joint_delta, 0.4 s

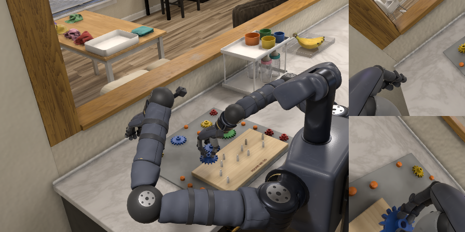R joints 85 45 -87 124 -128 79 -108, 498 -111 101, 1 0 -100, 98 18 1, 12, tips 15 32 124, 24 58 126, 6 59 125, -10 42 56, -22 42 51. L joints 103 43 -68 104 77 -95 51, 540 159 320, 0 0 -100, -99 13 0, 96, tips 15 12 123, 21 -106 124, 4 -106 125, -13 -107 122, -28 -104 102. Torso joints 726. Base. Camera -274 998 1109, 55 -66 -52, -80 -59 -10

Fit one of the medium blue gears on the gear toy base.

R505521509567514530530488t501512497i498493498m500493497r500500500l501499500 L500500500500500500500500 B500500500
